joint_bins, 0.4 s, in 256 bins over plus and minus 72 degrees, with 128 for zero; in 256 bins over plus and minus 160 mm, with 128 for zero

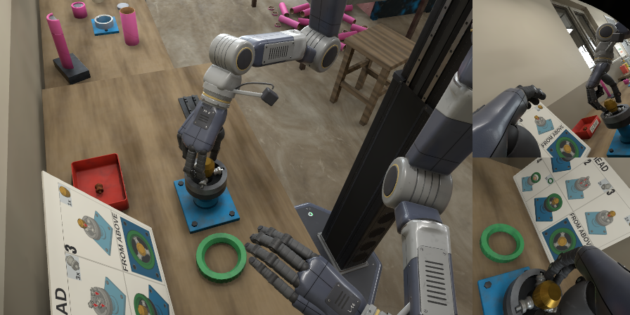R joints -34 6 11 99 10 -70 -19, 427 -6 137, 0 0 -100, 75 66 0, 42, tips 15 18 124, 24 75 126, 6 75 125, -10 41 66, -21 40 59. L joints 41 12 17 75 80 -115 -87, 387 281 206, 32 -69 -65, -44 51 -74, 96, tips 15 26 114, 21 -121 115, 4 -121 116, -13 -121 112, -29 -118 92. Torso joints 728. Base. Camera 578 496 761, -26 -61 -75, -94 33 6

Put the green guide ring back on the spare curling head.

141 151 134 102 159 89 41 112 128 128 128 128 128 128 128 128 128 128 128 128 128 127 129 128 128 128 128 128 128 128 255 128 128 128 128 128 128 128 128 128 128 128 128 128 128 128 128 128 128 128
